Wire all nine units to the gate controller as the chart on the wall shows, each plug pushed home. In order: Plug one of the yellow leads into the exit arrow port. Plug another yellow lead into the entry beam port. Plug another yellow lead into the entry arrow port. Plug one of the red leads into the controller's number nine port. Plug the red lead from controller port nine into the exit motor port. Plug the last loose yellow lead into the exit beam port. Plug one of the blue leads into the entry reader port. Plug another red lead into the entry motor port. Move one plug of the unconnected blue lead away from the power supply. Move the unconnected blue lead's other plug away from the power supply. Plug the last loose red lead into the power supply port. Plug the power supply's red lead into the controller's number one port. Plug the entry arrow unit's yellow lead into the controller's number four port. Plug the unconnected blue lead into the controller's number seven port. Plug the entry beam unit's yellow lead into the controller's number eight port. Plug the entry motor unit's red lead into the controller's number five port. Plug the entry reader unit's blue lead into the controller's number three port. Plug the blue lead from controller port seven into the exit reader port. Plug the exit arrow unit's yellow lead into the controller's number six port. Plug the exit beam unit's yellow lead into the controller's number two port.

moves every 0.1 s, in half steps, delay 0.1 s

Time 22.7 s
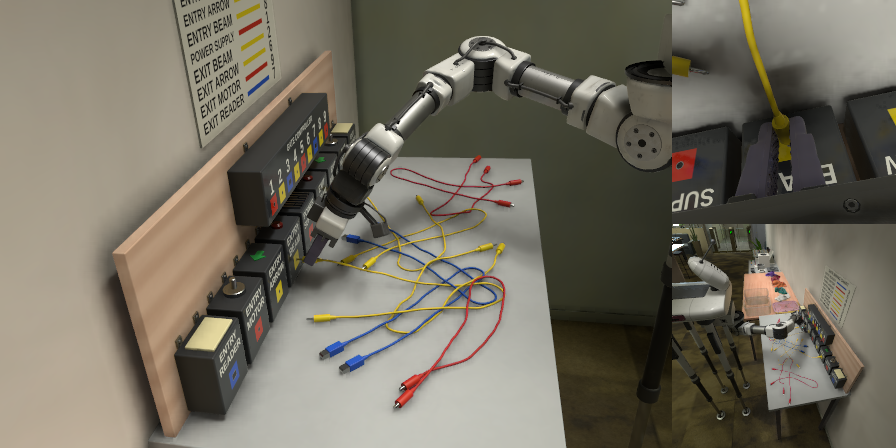C529 R475652494449585511478499402011e566581551

R489500502
R486500503
R485500505
R485500505
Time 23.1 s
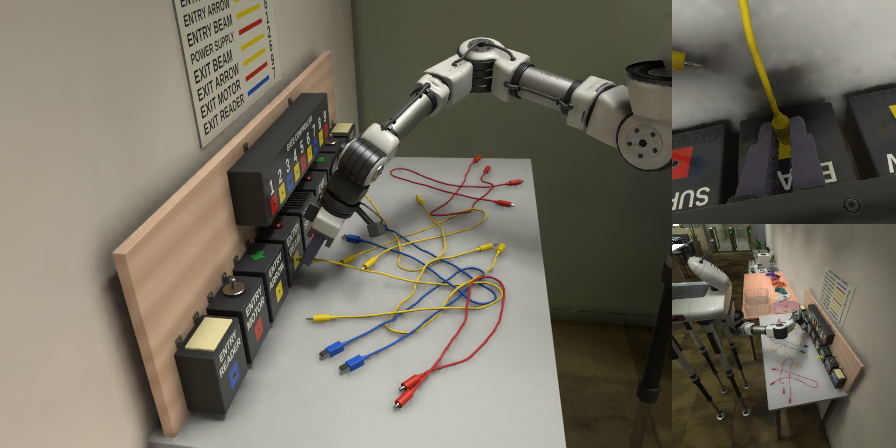C529 R474652494450586510478499402011e566582550

R482500505501500503500
R480500509501500506500
R477500509
R475500510
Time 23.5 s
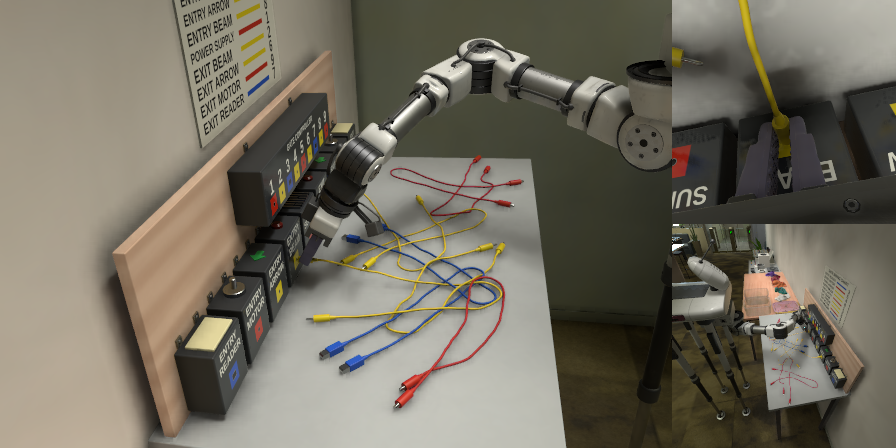C529 R473652495450586510479499402011e565582550

R474500511503502507500
R475498513e496496495
R474498511502500508500
hold
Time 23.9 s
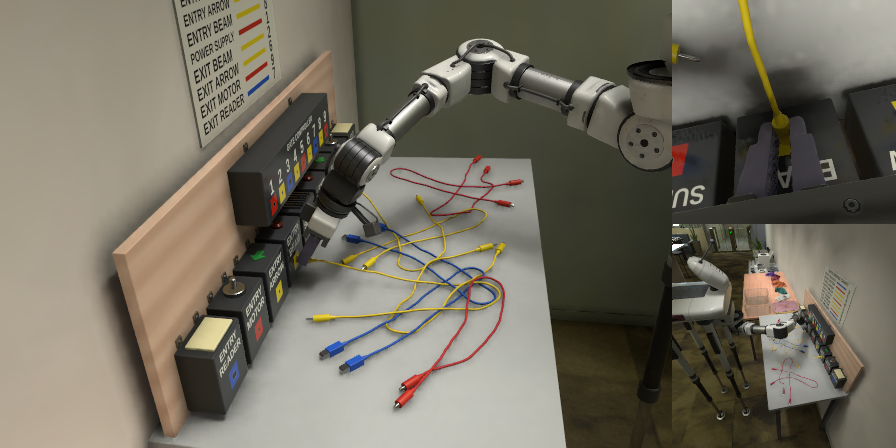C529 R472652495450586510478499402011e565582550

hold
R488498504502500504500
R501500498500500500517
R504500498
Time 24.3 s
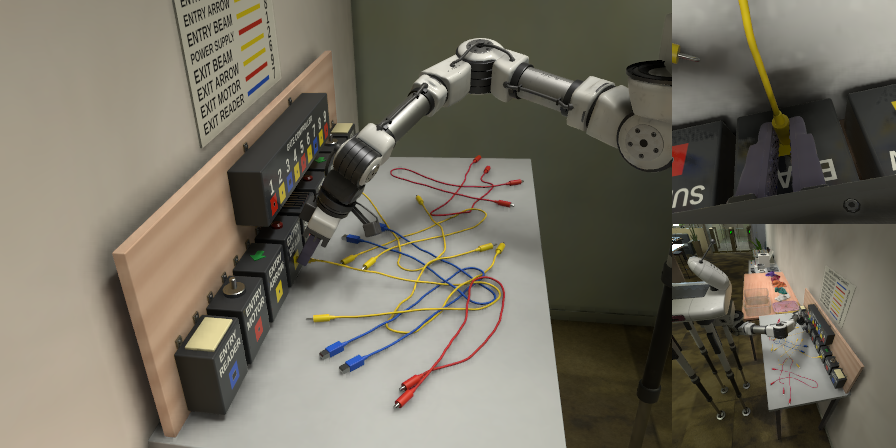C529 R472652495451586510478499402011e565582550

R504500498
hold
hold
hold
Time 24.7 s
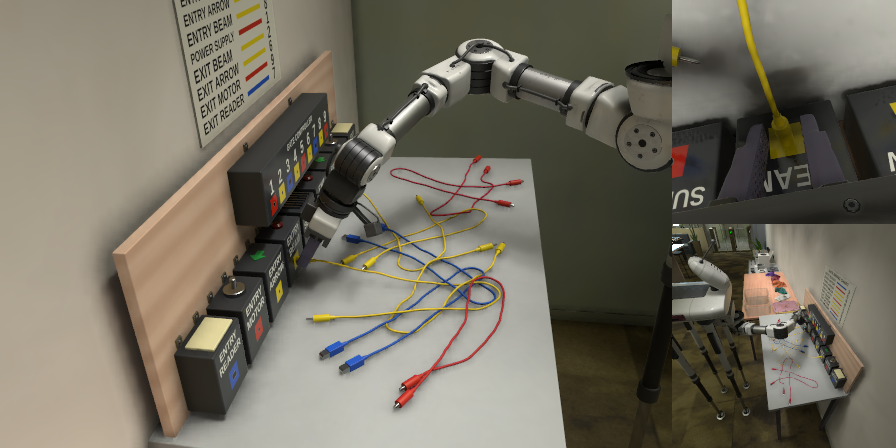C529 R473652494450586510478499402028e565582550

R500498500
R511484498
R524470496500498500500
R545460500500484500500e540468526
R559458507500466500500e564468544
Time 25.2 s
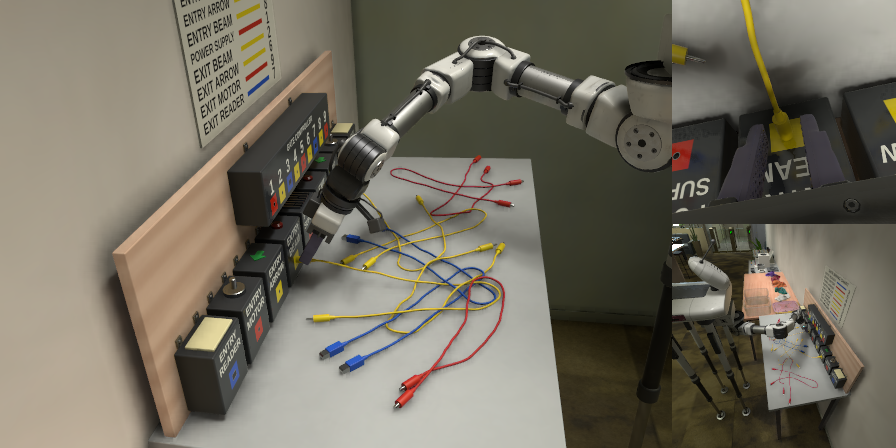C529 R476648494450586509480499402028e569578553

R564468515498450499500e582484558
R561484520498440499500e587504561
R557498522498434499500e584516554
R555504521500432500500
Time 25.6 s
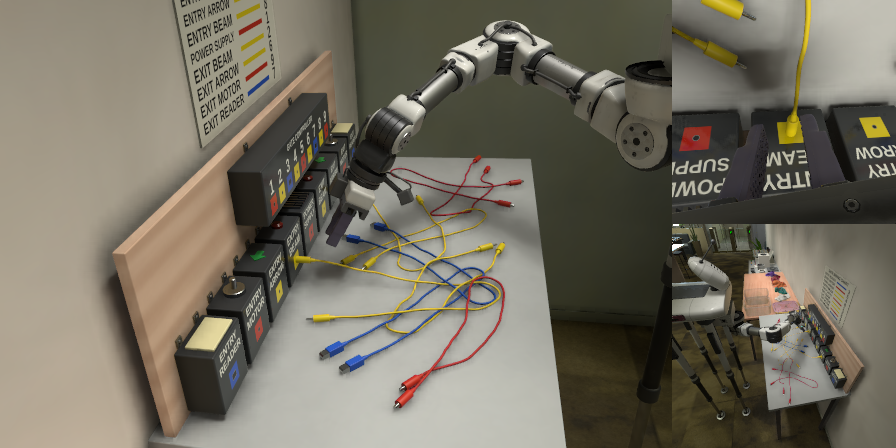C529 R488643497449586494511499401028e582576561

R554512523500432500500
R552520522500434500500
R548536521500438500500
R540548519501446498500
